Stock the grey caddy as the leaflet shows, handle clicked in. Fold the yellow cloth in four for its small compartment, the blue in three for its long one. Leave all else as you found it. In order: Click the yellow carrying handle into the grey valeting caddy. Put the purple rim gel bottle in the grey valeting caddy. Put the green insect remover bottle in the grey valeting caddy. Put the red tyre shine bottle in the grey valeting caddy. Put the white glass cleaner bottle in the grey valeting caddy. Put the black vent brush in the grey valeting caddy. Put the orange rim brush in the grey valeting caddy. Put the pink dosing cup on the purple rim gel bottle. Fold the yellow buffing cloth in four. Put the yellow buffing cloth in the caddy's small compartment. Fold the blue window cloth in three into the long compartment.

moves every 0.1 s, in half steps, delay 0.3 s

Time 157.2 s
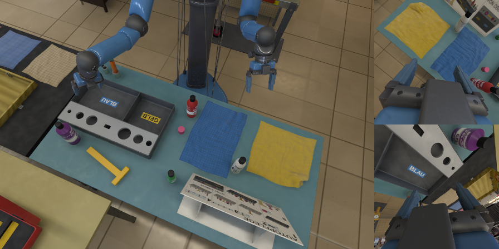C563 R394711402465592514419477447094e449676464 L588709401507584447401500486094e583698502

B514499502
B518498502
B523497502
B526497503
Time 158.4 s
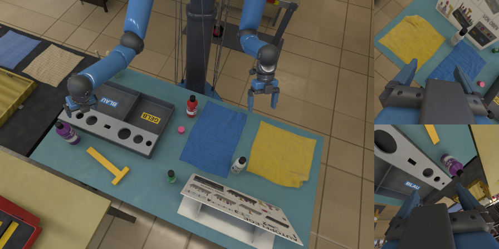C563 R393711370464592513420477445094e446676433 L586709373508584447401499484094e579698474

B528497503
B526497502
B522497502
B518498502
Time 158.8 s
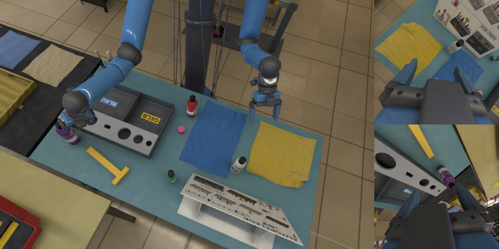C563 R393712355464592513420477444094e445676418 L586709359509585447402500482094e578698460

B514498501
B510499501
R500498504500500500500 B505499501
hold
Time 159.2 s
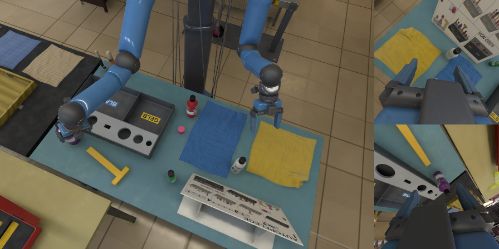C563 R392712345464592513420477444094e445676409 L585709351509585447402500482094e577698452

hold
hold
hold
hold
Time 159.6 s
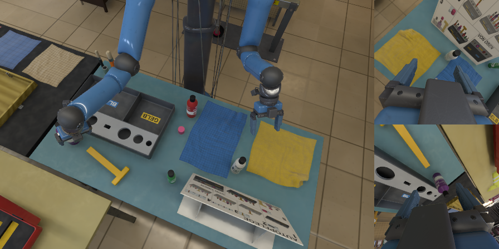C563 R392712344464592513421477444094e445676408 L586709350509584447402500482094e577698451

R501500497
hold
hold
L501498502
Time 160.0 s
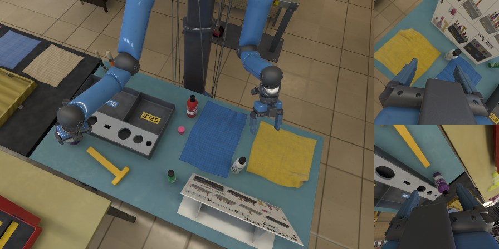C563 R392712344464592513421477444094e445676408 L586709350509584447402500482094e577698451

hold
R500502500 L500502500
R500512500e500512500 L500512500e500512500
R500524500e500526500 L500526500e500526500
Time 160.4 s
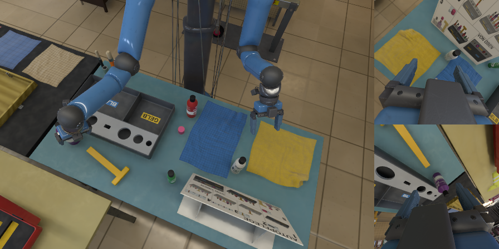C563 R392711344464592513421477444094e445676408 L586709350509584447402500482094e577698451

R500536500e500538500 L500536500e500536500
R500544500e501542502 L500544500e499540503
R500552500e501542502 L498552501e501542506
R500546500e500542500 L498546501e500540504
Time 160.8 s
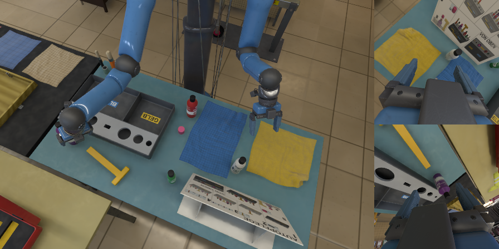C563 R392717344464592513421477444094e445681408 L586714350509584447402500482094e577703451

R500538500e500540500 L500538500e500540500
R500536500e500540500 L502536499e499540498
R500538500e500540500 L500538500e500540500
R500540500e500540500 L500538500e500540500
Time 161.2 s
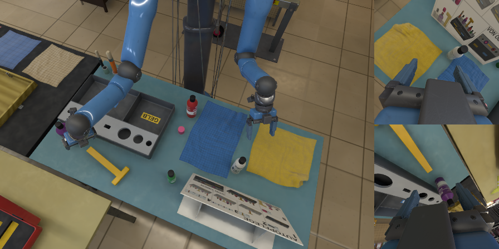C563 R392727344464592513421477444094e445690408 L585725350509584447402500482094e577712452

R500538500e500540500 L501538502e500540500
R501536502e500540500 L501536502e500540500
R500538500e500540500 L500538500e500540500
R500540500e500540500 L500540500e500540500
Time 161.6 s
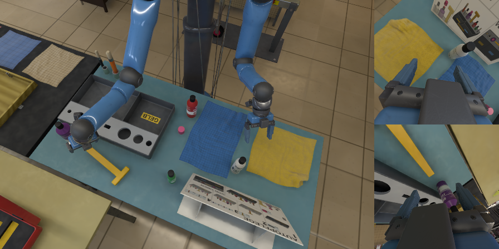C563 R392736344464592513421477444094e445699408 L586733350509584447402500482094e577721452

R500538500e500540500 L500538500e500540500
R500534500e500540500 L500534500e501540497
R500528500e499538498 L500528500e499540494
R500516500e499526498 L500518500e500528496
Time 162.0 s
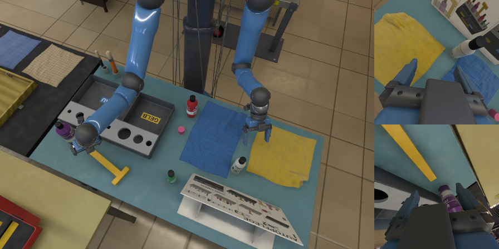C563 R392744344464592513421477444094e445706408 L586741350509584447402500482094e577728452

hold
hold
hold
hold
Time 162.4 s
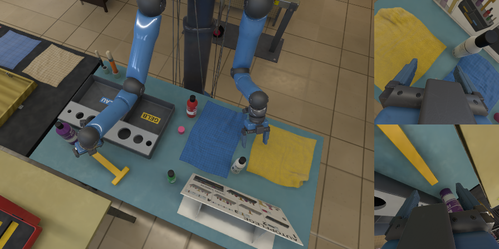C563 R392749344464592513421477444094e445714408 L586746350509584447402500482094e577736451

hold
R505504497504496500463
R513506494511492499500
R522506489515486499500
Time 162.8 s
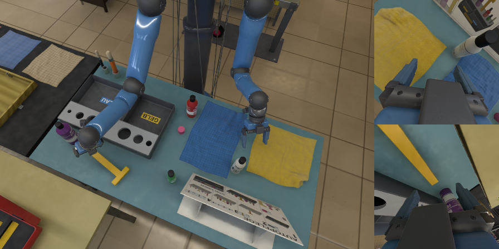C563 R392749344464592513421477444094e445714408 L586746350509584447402499482094e577736451

R526510485520482499500
R529512481523480498500
R531514482525478497500
R531528482523478498500
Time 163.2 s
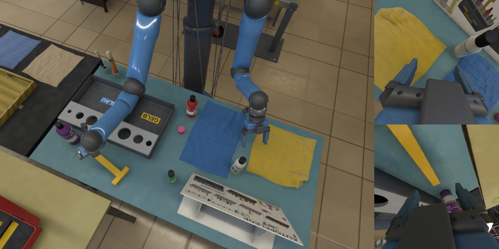C563 R396751343463591518425483436084e446712405 L586746350509584447402500482094e577736451

R525544483520482499500
R515562490511490499500
R505572497
R500560500
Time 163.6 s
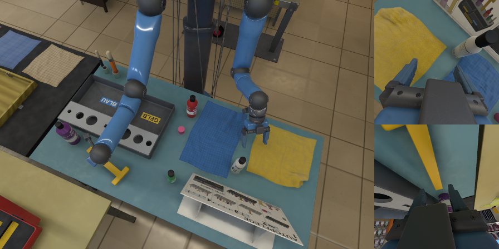C563 R403757338461587530438499422057e449705397 L586746350509584447402500482094e577736451

R500540500
R500520500
hold
hold
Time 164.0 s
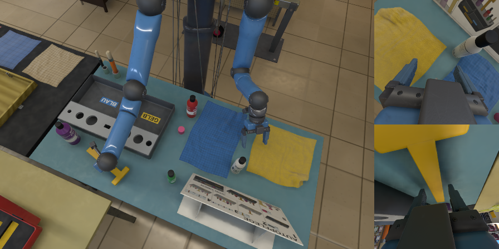C563 R403770338461587531439500421057e449702395 L586746350509584447402500482094e577736451

R501500502500500500460
R500500500500500500460
R500500500500500500460
hold
R500498500500500500460
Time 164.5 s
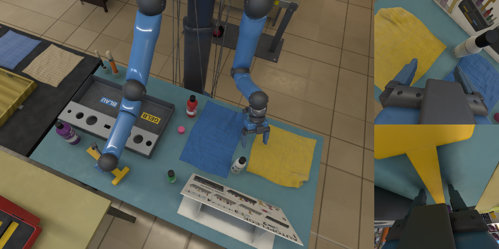C563 R404771338461587530439500421057e449702394 L586746350509584447402499482094e577736451

R498498501500500500466
hold
hold
hold
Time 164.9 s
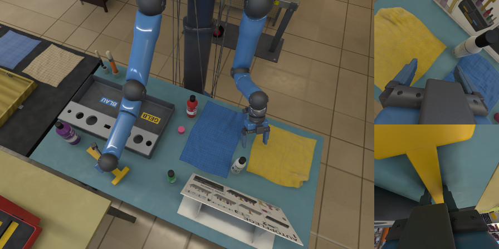C563 R403771338461587530439500421031e449702394 L586746350509584447402500482094e577736451

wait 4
R502498499
hold
R500498500
hold
hold
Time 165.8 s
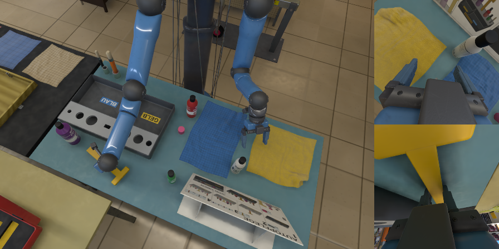C563 R403771338461587531439500421031e449702394 L586746350509584447402500482094e577736451

R500486500
R500470500
R500456500
R501448502
R501454502
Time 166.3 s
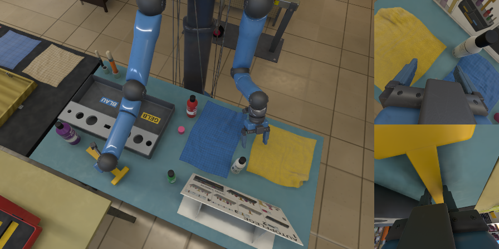C563 R403769337461587530439500421031e449702395 L586746350509584447402500482094e577736451

R500466500
R500482500
hold
hold
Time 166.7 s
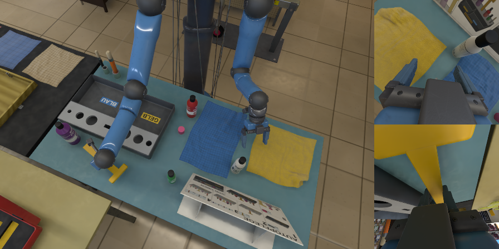C563 R403759338461587530439500421031e449704396 L586746350509584447402500482094e577736451

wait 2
R500494500 L501494502
R500482500e500484500 L501482502e500484500
R500464500e500466500 L500466500e500466500
R501452502e500458500 L500452500e499458498
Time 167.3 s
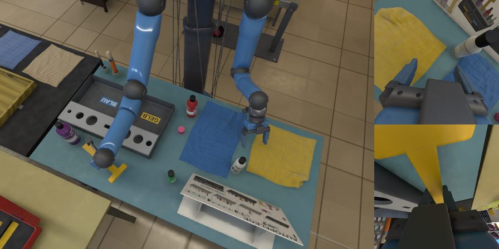C563 R403758338461587531439500421031e449704396 L586746350509584447402500482094e577736451

R501450502e500460500 L499450503e500458496
R501454502e500460500 L501454502e501460497
R500458500e500460500 L500460500e500460500
R500464500e500460500 L500464500e499460503
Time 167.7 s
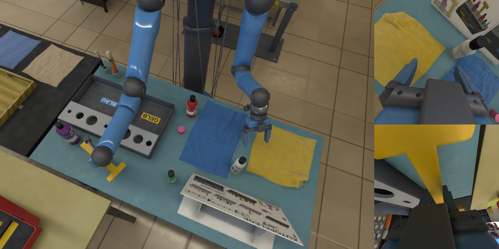C563 R403750337461587530439500421031e449696396 L586738350509584447402500482094e577727450

R500474500e500462500 L500476500e499462507
hold
hold
hold
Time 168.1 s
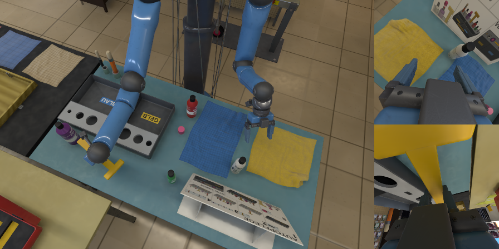C563 R403741337460587531439500421031e449687396 L586729350509584447402500482094e577718451

hold
hold
L501498502 B500501498
B497505489
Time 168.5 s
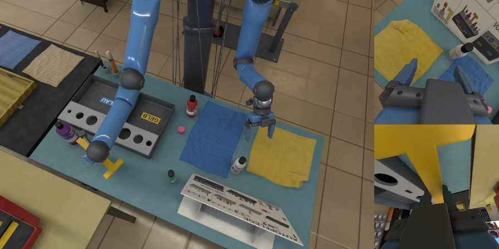C563 R403741338461587530439500421031e449687396 L586729350509584447402500482094e577718451

B493513474
B489521458
B487528446
B485532438
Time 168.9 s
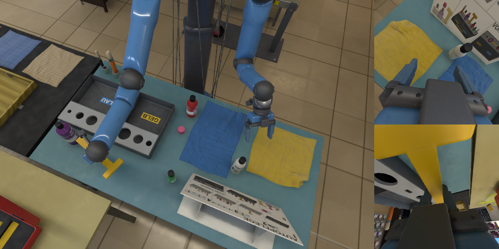C563 R401741341461587532437500422031e448687400 L584729349508585447401500484094e578718450

B484534434
B484533434
R502500499 B486530440
B488525449
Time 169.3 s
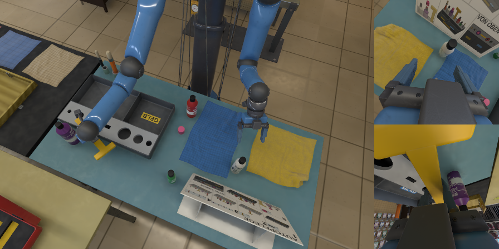C563 R392741366466587537426500433031e448687415 L574729347500584446400500499094e583718448

B491519461
B494511476
hold
hold
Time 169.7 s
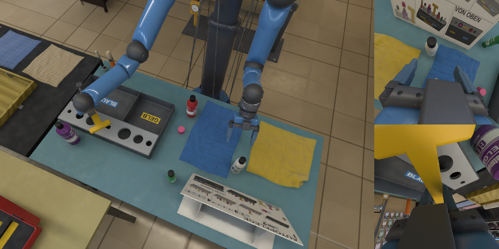C563 R387740401474587543414500449031e451687440 L561729346489584447402499519094e590718442

hold
hold
hold
hold
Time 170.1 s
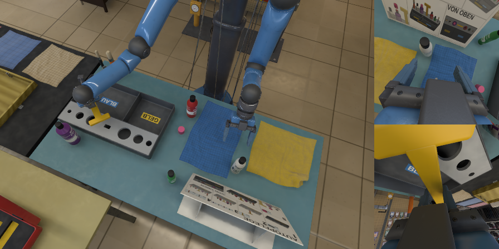C563 R387740405475587543413500451031e451687441 L559729346488584448402500521094e591718442

hold
hold
hold
R504498498494502500500 L510504498496500502468
